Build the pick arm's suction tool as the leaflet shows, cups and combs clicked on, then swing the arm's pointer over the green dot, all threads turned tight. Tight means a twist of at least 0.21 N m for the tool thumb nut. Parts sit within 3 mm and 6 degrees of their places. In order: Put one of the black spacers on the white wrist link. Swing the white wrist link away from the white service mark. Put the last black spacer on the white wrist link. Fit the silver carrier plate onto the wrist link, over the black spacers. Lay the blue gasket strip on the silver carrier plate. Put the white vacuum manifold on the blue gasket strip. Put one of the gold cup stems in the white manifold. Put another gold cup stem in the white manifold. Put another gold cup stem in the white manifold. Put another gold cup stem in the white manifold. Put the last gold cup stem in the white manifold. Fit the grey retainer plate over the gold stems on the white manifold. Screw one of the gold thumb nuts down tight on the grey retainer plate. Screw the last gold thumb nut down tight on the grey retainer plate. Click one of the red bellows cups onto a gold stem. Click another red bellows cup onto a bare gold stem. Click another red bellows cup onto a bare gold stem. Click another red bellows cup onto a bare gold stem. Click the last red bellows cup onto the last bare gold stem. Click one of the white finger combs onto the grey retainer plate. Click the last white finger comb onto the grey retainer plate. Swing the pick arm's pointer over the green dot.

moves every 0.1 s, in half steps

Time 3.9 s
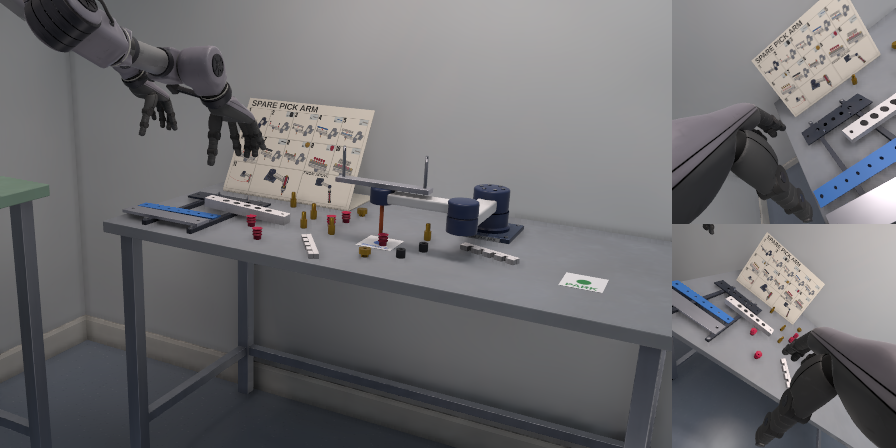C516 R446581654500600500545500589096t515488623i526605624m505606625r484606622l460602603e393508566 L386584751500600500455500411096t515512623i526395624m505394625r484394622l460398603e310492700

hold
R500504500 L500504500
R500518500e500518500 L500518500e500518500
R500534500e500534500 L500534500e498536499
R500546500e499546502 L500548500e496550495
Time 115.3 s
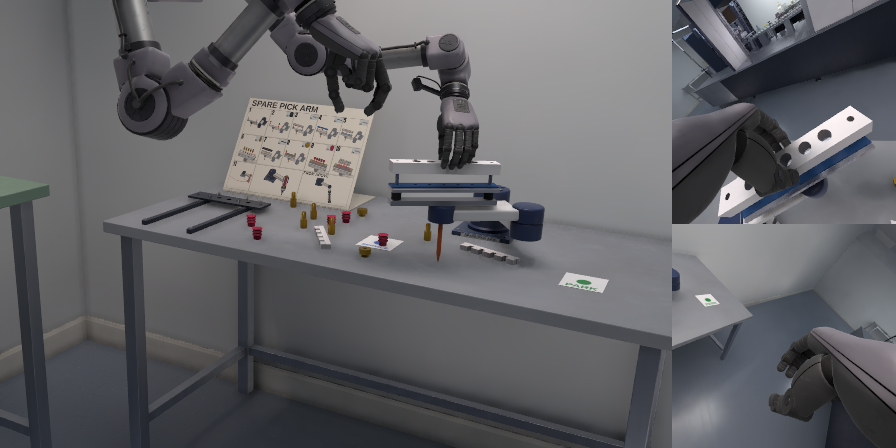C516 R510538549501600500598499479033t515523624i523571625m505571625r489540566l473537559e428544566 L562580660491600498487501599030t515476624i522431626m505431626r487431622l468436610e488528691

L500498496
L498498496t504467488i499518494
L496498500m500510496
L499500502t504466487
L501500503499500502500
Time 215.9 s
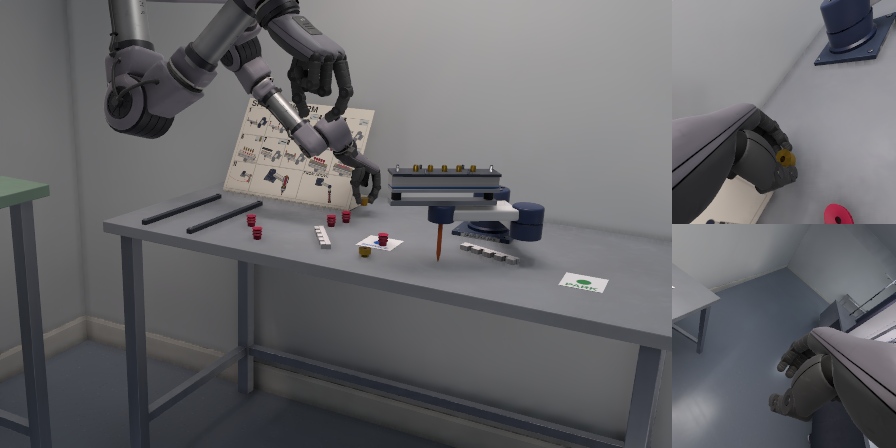C516 R496538532501600500589500455033t515523624i523571625m505571625r489540566l473537559e421544569 L524627753500600500418500443020t515471624i522437625m505435626r488458556l473461552e439532754

L550442430500480500500i499509497m500511495
L552444426500478500500t502480494
L553448425500478500500i499508498m500510496
L554448423500478500500
L554450423500478500500
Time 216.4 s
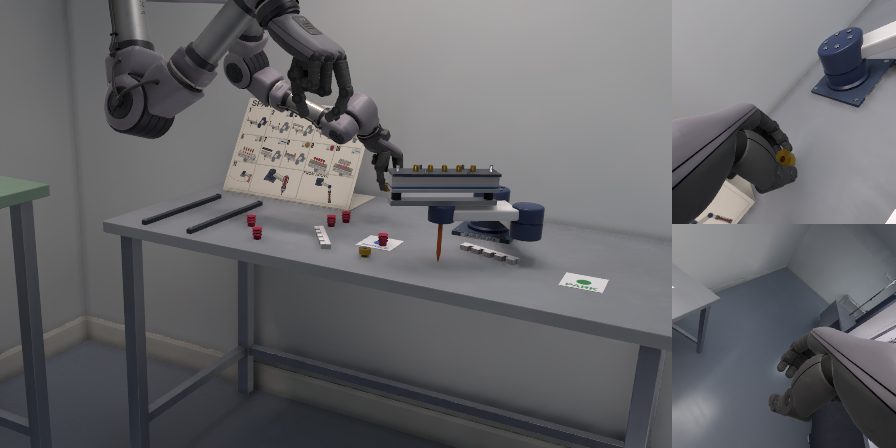C516 R496538532501600500589499455033t515523624i523571625m505571625r489540566l473537559e421545569 L539611733500600500431500427019t514471624i522437625m505436625r488457555l472460551e446542741

L554452423500478500500
L554454423500478500500
L554452423502478501500
L555450421502476501500
L555452421500476500500
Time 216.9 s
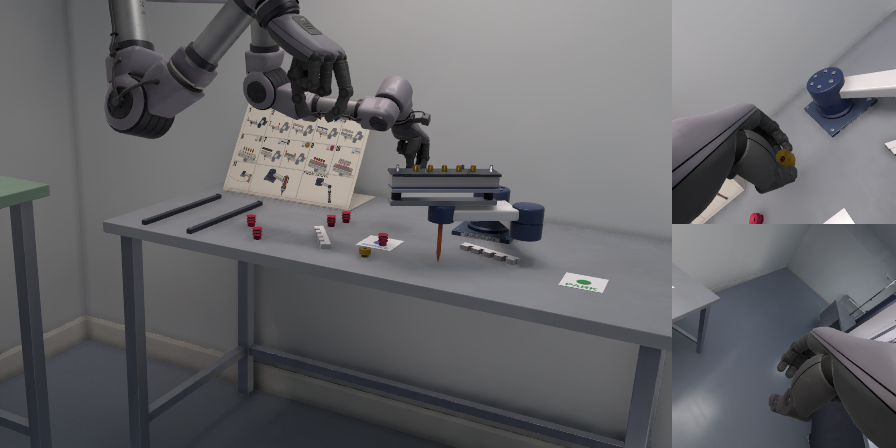C516 R496538532501600500589499455033t515523624i523571625m505571625r489540566l473537559e422545569 L554598711500600500449500414019t514471624i522437625m505436625r488457555l472460551e463551715

L554456423500478500500
L554456423500478500500
L555454421500478500500
L555456421500478500500
L554458423500478500500
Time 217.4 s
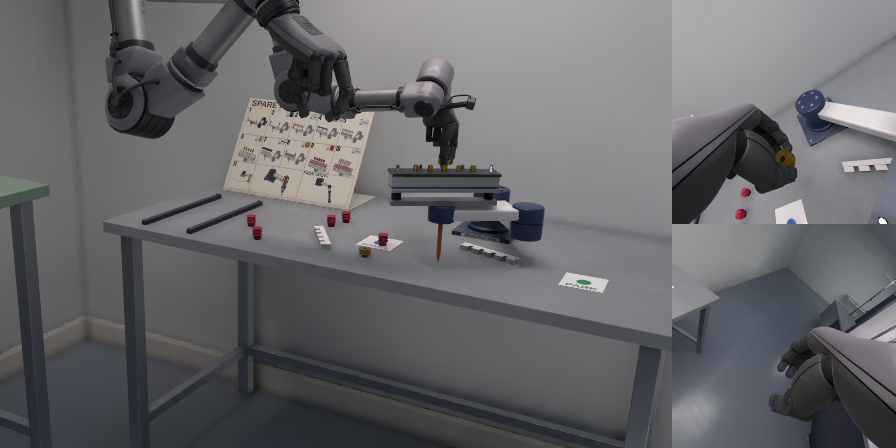C516 R496538532501600500589499455033t515523624i523571625m505571625r489540566l473537559e422545569 L569586690500600500468500405019t514471624i522437625m505436625r488457555l472460551e483548690

L555458421500476500500
L557460422500476500500
L557462422500478500500
L553470425500480500500
L546478432498480499500
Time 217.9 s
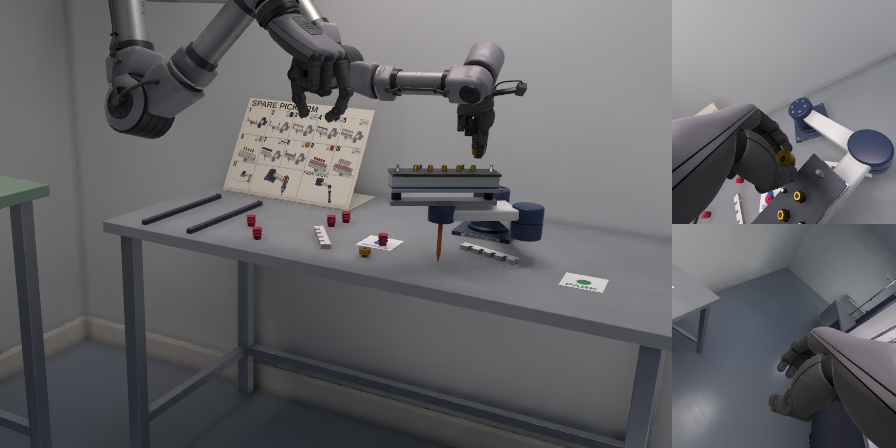C516 R496538532501600500589499455033t515523624i523571625m505571625r489540566l473537559e422545569 L583576671500600501487501401019t514471624i522437625m505436625r488457555l472460551e505531670

L529490459498488499500
L509500484t503480493
L501504498
L500502500
hold
